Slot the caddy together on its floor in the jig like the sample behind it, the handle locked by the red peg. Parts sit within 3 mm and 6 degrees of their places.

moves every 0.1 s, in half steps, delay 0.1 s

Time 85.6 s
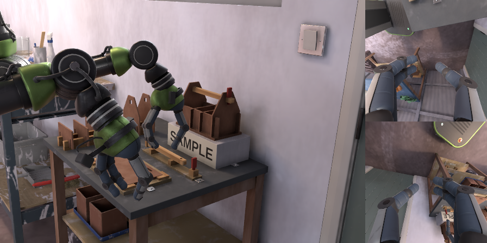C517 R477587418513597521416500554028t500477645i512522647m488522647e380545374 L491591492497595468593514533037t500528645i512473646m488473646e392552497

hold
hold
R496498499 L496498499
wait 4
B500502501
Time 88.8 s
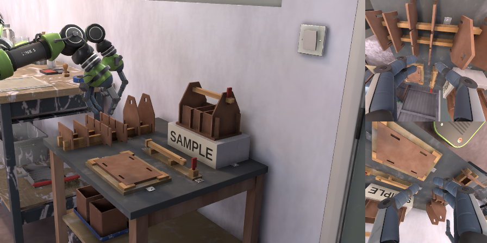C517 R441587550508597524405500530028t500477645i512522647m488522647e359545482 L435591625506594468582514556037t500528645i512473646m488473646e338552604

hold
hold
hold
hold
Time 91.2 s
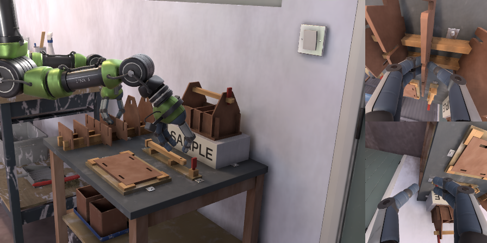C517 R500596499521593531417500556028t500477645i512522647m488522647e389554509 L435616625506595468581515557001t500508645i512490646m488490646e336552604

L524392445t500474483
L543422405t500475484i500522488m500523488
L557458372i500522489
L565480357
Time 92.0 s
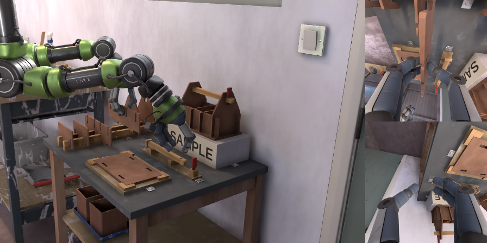C517 R500596499521593530417500556028t500477645i512522647m488522647e389554509 L453600586505595468581515557000t500507644i512491646m488490646e350549597

L563498357
L563498361
L555510376
L544522395
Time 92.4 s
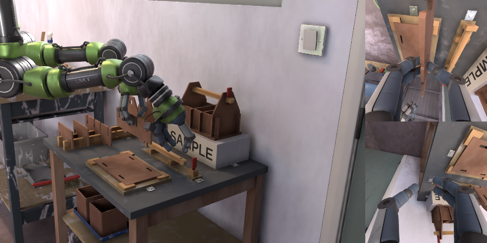C517 R500596499521593530417500556028t500477645i512522647m488522647e389554509 L465601562505595468581515557000t500507644i512491646m488490646e363543588

L530542429
L516554458t500476485
L504558482
L501554494
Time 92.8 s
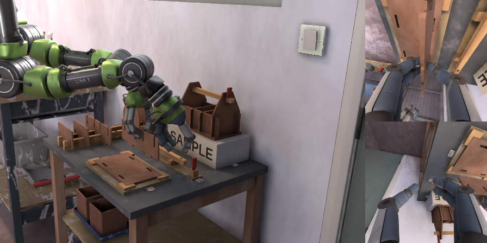C517 R500596499521593530417500556028t500477645i512522647m488522647e389554509 L469610552505595468581515557000t500507644i512491646m488490646e370538583

L498542500
L498530500
L496516501
hold
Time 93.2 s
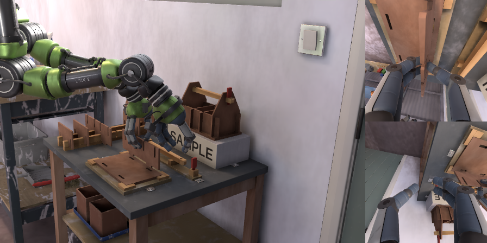C517 R500596499521593530417500556028t500477645i512522647m488522647e389554509 L470616551505595468581515557000t500507644i512491646m488490646e372537582

hold
hold
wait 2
L498500500
L500500500t500476486i500523488
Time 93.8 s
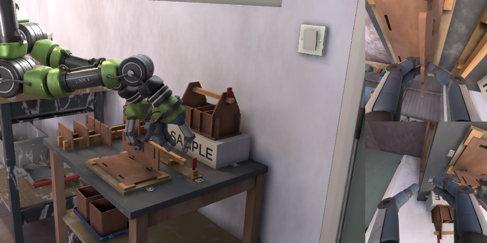C517 R500596499521593530417500556028t500477645i512522647m488522647e389554509 L469617552506595468581515557000t500507644i512491646m488490646e372537583

L502504500498500502500
L500506500
L500510500
L498510500
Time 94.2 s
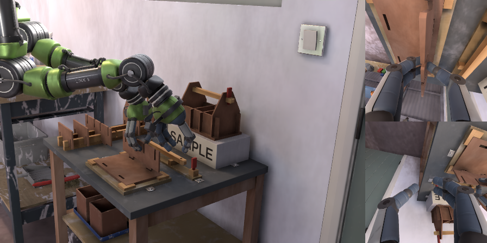C517 R500596499521593530417500556028t500477645i512522647m488522647e389554509 L470618551505594467581516557000t500507644i512491646m488490646e373536582

L498512502
L496512501
L496516501
L496518499
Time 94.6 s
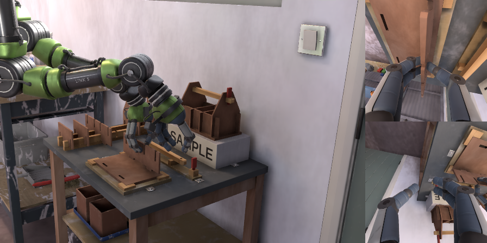C517 R499595499521593530417500556028t500477645i512522647m488522647e389554509 L470619552505594467581516557000t500507644i512491646m488490646e375535582

L496520499
Lt500475484i500521489m500522489
hold
L494518499
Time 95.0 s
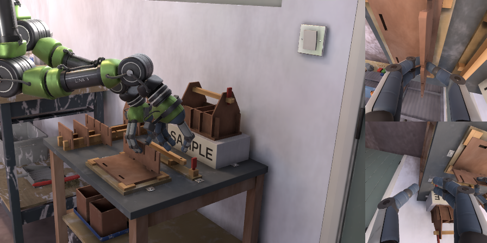C517 R499595499521593530417500556028t500477645i512522647m488522647e389554509 L470620552505594467581516557000t500506643i512490646m488490646e376534582

hold
hold
L496502499t500488493i500512495m500512495
L498500500500500498500t500500501i500501500m500501500
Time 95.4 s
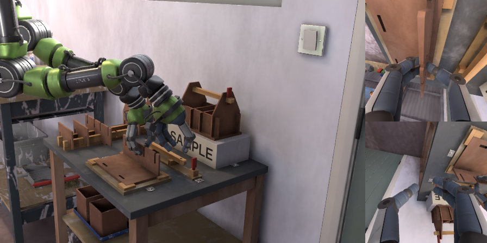C517 R500596499521593530417500556028t500477645i512522647m488522647e389554509 L470621552505594467581516557000t500506643i512490646m488489646e376534582

Lt500501500i500499500m500499500
L498494500t500502500i500498500m500498500
L498476500t500503500i500497500m500497500
L496450503t500510501i500492500m500492500
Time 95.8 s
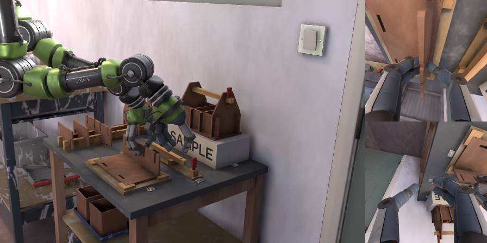C517 R500596499521593530417500556028t500477645i512522647m488522647e389554509 L471620552505594467581515557005t500509643i512487646m488486646e375535582

L483420518t500513501i500491500m500491500
L466404540t500510501i500494500m500494500
L442422573502500500500t500506501i500497500m500497500
L420454600
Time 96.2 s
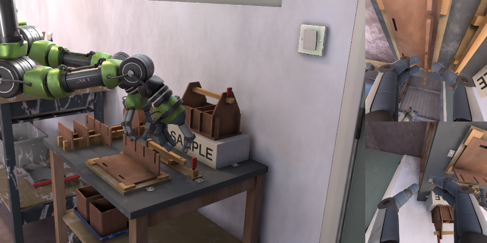C517 R500596499521593530417500556028t500477645i512522647m488522647e389554509 L468607556506594467581515557024t500521645i512479646m488479646e368540585

L407482619
L403494624502500502500
L402498626t500501500
L403500624
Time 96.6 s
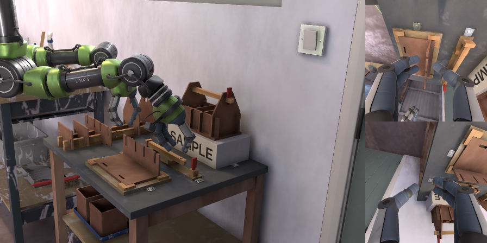C517 R500596499521593530417500556028t500477645i512522647m488522647e389554509 L450604579505595468581515557027t500522645i512478646m488478646e347550595

L403500624504500503500
L403500622
L405500621
L410506613502500500500
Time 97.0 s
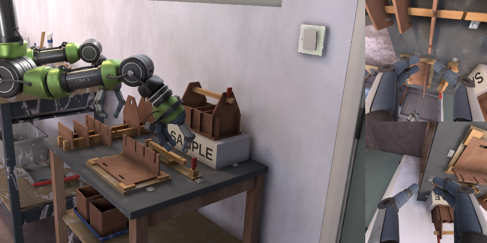C517 R500596499521593530417500556028t500477645i512522647m488522647e389554509 L433604600505595469581515557027t500523645i512478646m488478646e331553599

L425518595
L442532573
L464538544502500500500
L481536522
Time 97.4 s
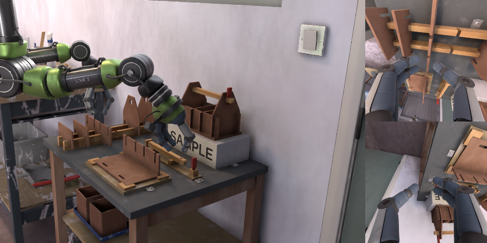C517 R500596499521593530417500556028t500477645i512522647m488522647e389554509 L422608614505595470581514557027t500523645i512478646m488478646e322554598

L493522507
hold
hold
hold
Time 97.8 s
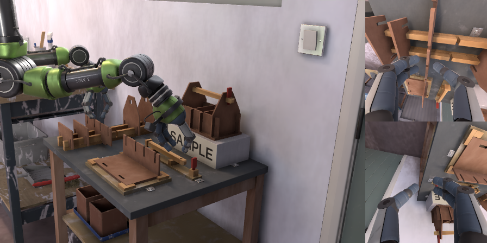C517 R500596499521593530417500556028t500477645i512522647m488522647e389554509 L422611615505595470581514558027t500523645i512478646m488478646e322554598

L498514500t500497500i500503500m500504500
L498532500t500496500i500504500m500505500
L498546500t500496500i500504500
L498552500502502500500t500496500i500504500m500505500
L498546500t500496500i500504500m500505500
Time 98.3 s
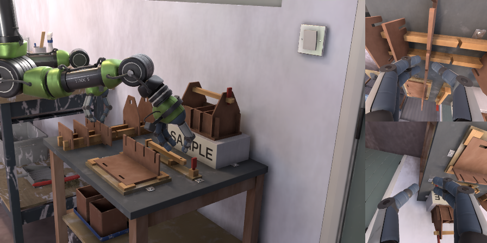C517 R500596499521593530417500556028t500477645i512522647m488522647e389554509 L422617615504595470581514558019t500519645i512482646m488483646e323554598

L498534500t500496500i500504500m500505500
L496518499500500500500t500496500i500504500m500505500
Lt500496500i500504500m500505500
Lt500496500i500504500m500505500
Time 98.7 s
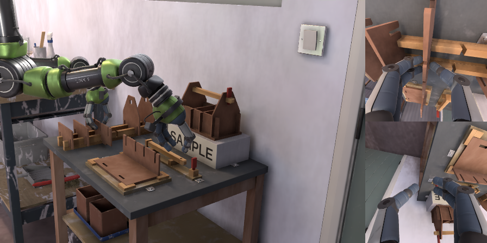C517 R500596499521593530417500556028t500477645i512522647m488522647e389554509 L422623615504596471581514557009t500514645i512487646m488489647e323554598

L498500500t500496500i500504500m500505500
Lt500498500i500504500m500505500
L498496500t500501500i500504500m500500499
L498476500i500505500m500500499
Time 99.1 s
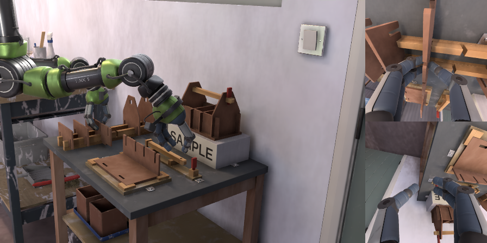C517 R500596499521593530417500556028t500477645i512522647m488522647e389554509 L422623615504596471581514557003t500512646i512491647m488492648e323554598

L498448498t500494498i500503499m500506498
L501408492t500481491i500510494m500515494
L505382478t500472484i500518489m500522489
L520392438t500471482i500521488m500524487
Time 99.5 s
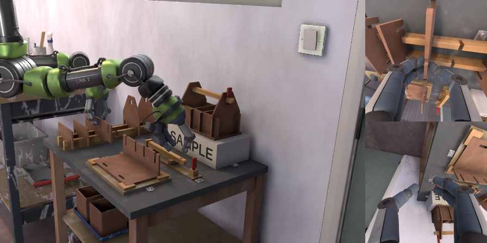C517 R500596499521593530417500556028t500477645i512522647m488522647e389554509 L422615615504596471581514557001t500511645i512493646m488493647e322554598

L534424396t500473484
L547460363
L550482349
L551496345
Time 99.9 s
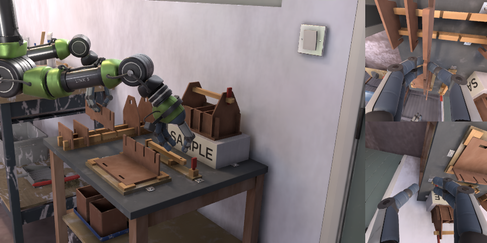C517 R500596499521593530417500556028t500477645i512522647m488522647e389554509 L428600597504596472581514557000t500510644i512493646m488493647e327554598

L551498345
L551498345
L551498345
L551498347
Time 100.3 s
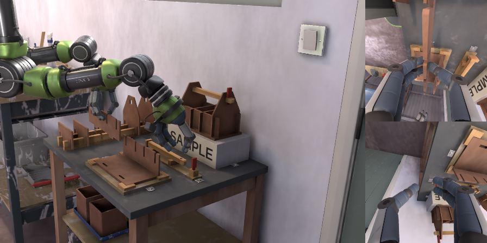C517 R500596499521593530417500556028t500477645i512522647m488522647e389554509 L438600569504596472581514557000t500510644i512493646m488493646e339552593

L548500353
L544508367
L537522388
L524540423
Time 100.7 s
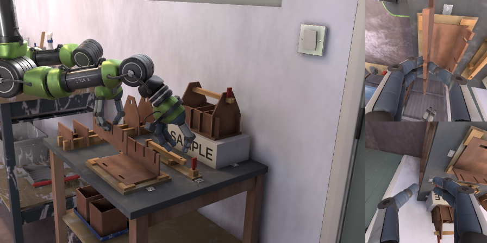C517 R500596499521593530417500556028t500477645i512522647m488522647e389554509 L447601544504596471581514557000t500510644i512493646m488493646e353547583

L512554453
L503560480
L499556494t500474485m500525486
L498544500
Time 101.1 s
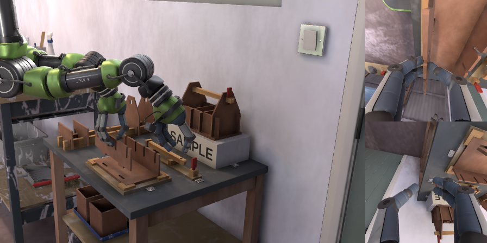C517 R500596499521593530417500556028t500477645i512522647m488522647e389554509 L450611536503596471581514557000t500510644i512493646m488493646e357545580

L498532502
hold
L498506502
hold
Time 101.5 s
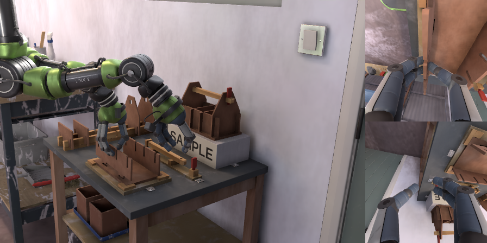C517 R500596499521593530417500556028t500477645i512522647m488522647e389554509 L450616536504596471581514557000t500510644i512493646m488493646e357544579

hold
hold
hold
L496498499500502498500
L494498499500504498500
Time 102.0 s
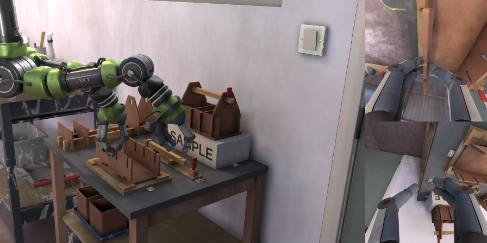C517 R500596499521593530417500556028t500477645i512522647m488522647e389554509 L450616536504596471581514557000t500510644i512493646m488493646e357544580

L494502499500506498500
L494506501
L496510501
L498510502
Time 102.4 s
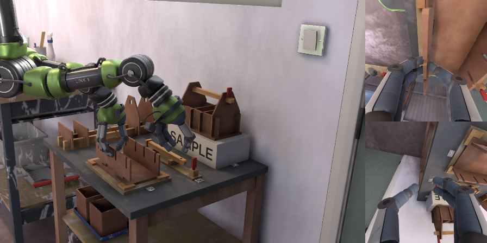C517 R500596499521593530417500556028t500477645i512522647m488522647e389554509 L449617536504596471583513555000t500510644i512493646m488494646e356545580

L498512502
L496514501
L496514501
L496514501
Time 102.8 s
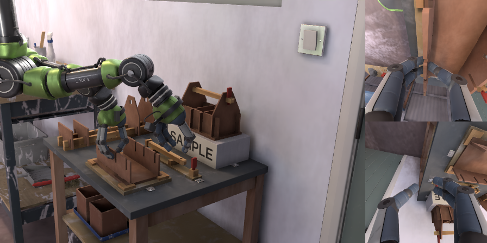C517 R500596499521593530417500556028t500477645i512522647m488522647e389554509 L450619536504596471583513555000t500510644i512493646m488494646e357545580

L496514501
Lt500475486m500525485
hold
hold
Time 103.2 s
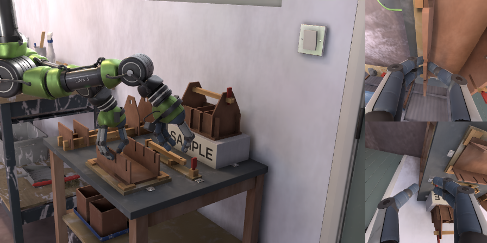C517 R500595499521593530417500556028t500477645i512522647m488522647e389554509 L450619536505595471583513555000t500509644i512493646m488494646e357544580

L496506499500500500500t500487494i500511495m500514494
L496502499t500501500i500501500m500500501
L496500499t500502500i500499500m500499500
R496498503 L496494499t500502500i500498500m500498500
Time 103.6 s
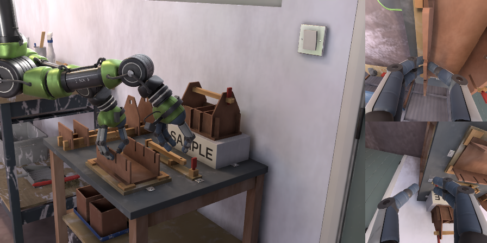C517 R500596499521593530417500556028t500477645i512522647m488522647e389554509 L450619536505595470583513555003t500512644i512491646m488492647e357545580

R487498522500494500500 L496474499t500503500i500497500m500497500
R473498549498486502500 L496448503t500508500i500491500m500489500
R452500586496474503500 L487416518500498498500t500518501i500483501m500482500
R436500619494466503500 L477396539502494498500t500514501m500484500
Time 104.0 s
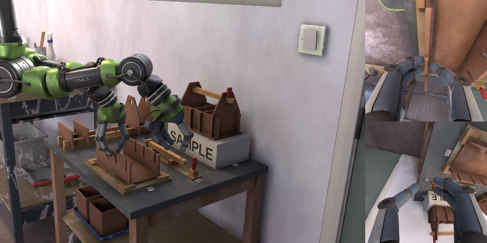C517 R496596506518594531413500550028t500477645i512522647m488522647e386554510 L449612536505595471583513555021t500521645i512483646m488482647e355546581

R423502637493460505500 L453412577504490501500i500490500
R416504644491456505500 L435442606504486501500
R409504641491456505500 L424470629504484501500i500498500
R401504638493454505500 L419484637506482501500
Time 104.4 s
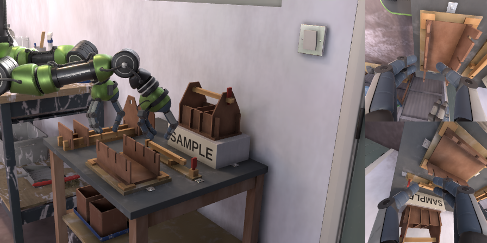C517 R482597530508596528404500527028t500477645i512522647m488522647e376553508 L440600553507596473578511561039t500529645i512473647m488473647e342551589

R392504631493456505500 L419488638506482501500i500499500
R384506626493456505500 L419490638506482501500
R377506619493456505500 L419490638506482501500
R372506612493456507500 L419490638506482499500
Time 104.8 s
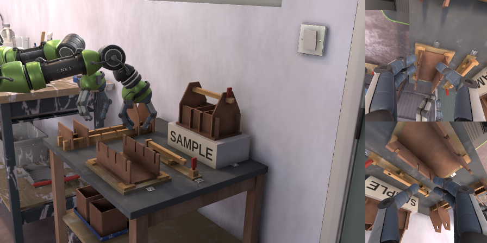C517 R463598553498597524400498501028t500477645i512522647m488522647e369552501 L426598577510597477571509570039t500529645i512472647m488472647e325554597

R365506603493456507500 L419490638506482499500
R360506596493456507500 L419490637506482501500
R357506592493456505500 L419490637508482501500
R355506590493458507500 L419490637508482501500
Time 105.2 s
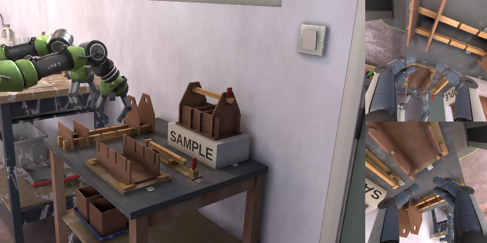C517 R439599570489598517403494475028t500477645i512522647m488522647e371551491 L412596602512597481563507577039t500529645i512472647m488472647e309553597

R353506587493458507500 L419490637508482499500
R353506587493458507500 L421490639508482499500
R355510588493458507500 L421490639506482501500
R362514584493462507500 L421490639506482501500
